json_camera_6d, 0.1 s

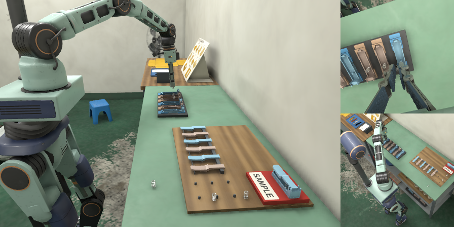R 12 -170 1357, 10 93 37, -4 -36 93, 11. Base. Camera 435, 0 -93 -38
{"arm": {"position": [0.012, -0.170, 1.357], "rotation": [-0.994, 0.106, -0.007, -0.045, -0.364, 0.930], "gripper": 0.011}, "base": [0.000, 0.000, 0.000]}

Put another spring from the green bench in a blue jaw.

{"arm": {"position": [0.013, -0.162, 1.374], "rotation": [-0.994, 0.111, -0.004, -0.046, -0.374, 0.926], "gripper": 0.008}, "base": [0.000, 0.000, 0.000]}
